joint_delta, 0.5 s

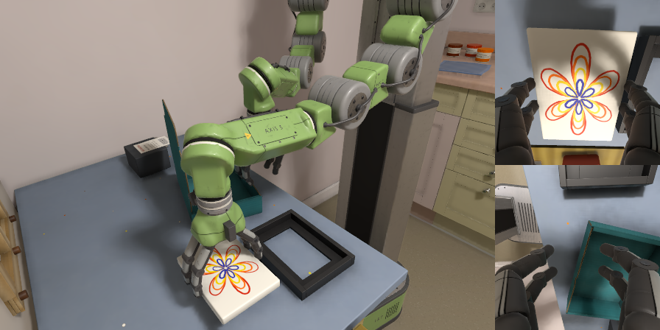R joints -40 -5 69 45 52 -143 88, 434 75 99, 1 -7 -100, 99 12 0, 64, tips 18 -40 147, 18 40 147, -18 40 147, -18 -40 147. L joints 10 30 36 30 40 -118 39, 637 293 65, 0 0 -100, -99 -16 0, 122, tips 18 72 147, 18 -66 148, -18 -66 148, -18 71 146. Torso joints 734. Base. Camera 770 710 544, -37 -78 -51, -89 46 -6

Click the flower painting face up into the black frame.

R500501499499500500500501t500500500i500500500m500500500r500500500 L514147764689606327584486t500490503i500521503m500522504r500472505 B500500500
